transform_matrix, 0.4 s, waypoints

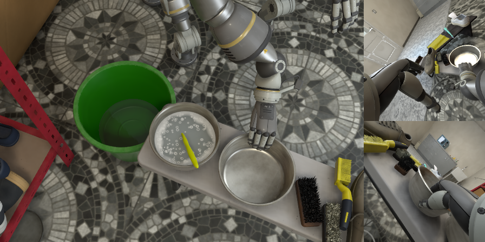R 663 -154 30, 25 -19 -95, 84 -45 31, 0, tips 14 39 105, 18 49 106, 2 48 105, -10 48 101, -22 51 92. L 553 -14 351, 0 0 -100, -100 0 0, 81, tips 13 10 103, 18 -89 104, 3 -89 105, -11 -90 102, -24 -88 86. Camera 971 -497 1052, -40 16 -90, 40 92 -1
right matrix: 0.482 0.841 0.245 0.663 0.875 -0.445 -0.191 -0.154 -0.051 0.306 -0.951 0.030; gripper: 0.000; thumb: 0.014 0.039 0.105; index: 0.018 0.049 0.106; middle: 0.002 0.048 0.105; ring: -0.010 0.048 0.101; little: -0.022 0.051 0.092
left matrix: -0.001 -1.000 0.000 0.553 -1.000 0.001 -0.001 -0.014 0.001 0.000 -1.000 0.351; gripper: 0.081; thumb: 0.013 0.010 0.103; index: 0.018 -0.089 0.104; middle: 0.003 -0.089 0.105; ring: -0.011 -0.090 0.102; little: -0.024 -0.088 0.086

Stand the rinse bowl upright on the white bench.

right matrix: 0.481 0.841 0.246 0.662 0.875 -0.444 -0.193 -0.154 -0.053 0.308 -0.950 0.031; thumb: 0.015 0.080 0.077; index: 0.015 0.021 0.090; middle: 0.004 0.036 0.100; ring: -0.010 0.045 0.100; little: -0.022 0.050 0.091
left matrix: 0.000 -1.000 0.000 0.573 -1.000 0.000 0.000 0.049 0.000 0.000 -1.000 0.380
